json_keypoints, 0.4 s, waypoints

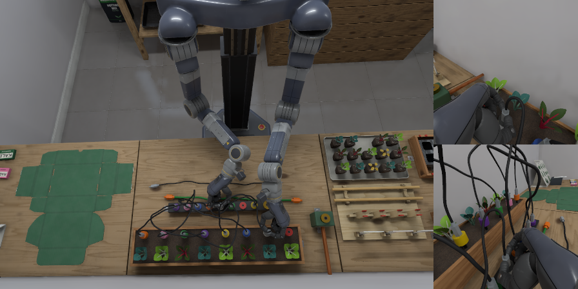R 573 -100 58, 69 12 -71, 23 -97 7, 2, tips 18 35 107, 19 59 108, 6 45 63, -10 43 56, -22 42 51. L 681 72 117, 55 -43 -72, -63 -78 -1, 2, tips 21 -35 106, 18 -59 108, 6 -45 63, -10 -43 56, -22 -42 51. Base. Camera 734 -61 1143, -37 -4 -93, 2 100 -5
{"right": {"points": [489.7, -114.5, 143.2, 570.0, -89.7, 56.8, 575.1, -111.2, 58.3], "thumb": [18.2, 34.5, 106.7], "index": [18.7, 58.6, 108.4], "middle": [6.3, 44.9, 62.6], "ring": [-10.2, 43.0, 55.8], "little": [-22.0, 42.1, 50.7]}, "left": {"points": [615.8, 123.7, 203.1, 674.5, 63.5, 116.8, 688.4, 81.0, 117.0], "thumb": [20.9, -34.8, 106.0], "index": [18.2, -59.0, 107.5], "middle": [6.0, -45.3, 63.2], "ring": [-10.4, -42.7, 55.8], "little": [-21.9, -41.9, 50.9]}, "base": [0.0, 0.0, 0.000]}

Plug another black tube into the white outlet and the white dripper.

{"right": {"points": [491.9, -115.4, 143.5, 570.5, -87.6, 56.2, 576.7, -112.7, 57.6], "thumb": [17.4, 30.9, 105.9], "index": [17.9, 63.1, 107.5], "middle": [6.3, 44.6, 71.4], "ring": [-10.2, 41.4, 62.0], "little": [-21.7, 40.2, 56.8]}, "left": {"points": [617.2, 122.8, 203.9, 673.7, 60.8, 117.0, 690.4, 81.6, 117.1], "thumb": [20.8, -31.1, 106.5], "index": [17.7, -62.1, 107.6], "middle": [6.0, -44.9, 62.6], "ring": [-10.1, -42.4, 55.9], "little": [-21.3, -41.1, 51.1]}, "base": [0.1, 0.1, 0.000]}
